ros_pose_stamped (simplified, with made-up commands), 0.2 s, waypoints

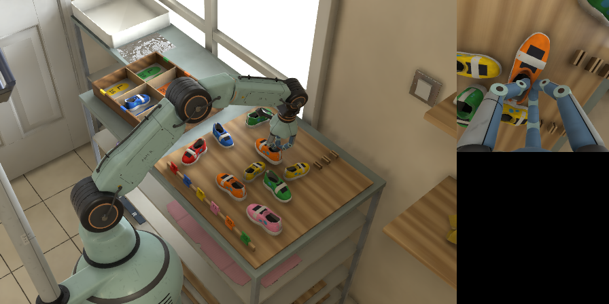R -98 -635 879, 14 0 -99, -14 -99 -2, 1, tips 0 -12 147, 6 4 147, -6 4 146. Base. Camera -960 319 2144, 53 -45 -71, -64 -77 1
pose: {position: {x: -0.0980, y: -0.6348, z: 0.8787}, orientation: {x: -0.995, y: 0.072, z: -0.072, w: 0.004}}
gripper: {position: 0.0015}
thumb: {thumb_x: 0.0000, thumb_y: -0.0118, thumb_z: 0.1470}
index: {index_x: 0.0057, index_y: 0.0039, index_z: 0.1465}
middle: {middle_x: -0.0060, middle_y: 0.0045, middle_z: 0.1462}
base: {forward: 0.0000, left: 0.0000, turn_left: 0.000}

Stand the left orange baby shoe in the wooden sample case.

pose: {position: {x: -0.0979, y: -0.6348, z: 0.9056}, orientation: {x: -0.995, y: 0.072, z: -0.073, w: 0.005}}
gripper: {position: 0.0000}
thumb: {thumb_x: 0.0000, thumb_y: -0.0010, thumb_z: 0.1418}
index: {index_x: -0.0066, index_y: -0.0037, index_z: 0.1385}
middle: {middle_x: 0.0050, middle_y: -0.0029, middle_z: 0.1388}
base: {forward: 0.0000, left: 0.0001, turn_left: 0.000}
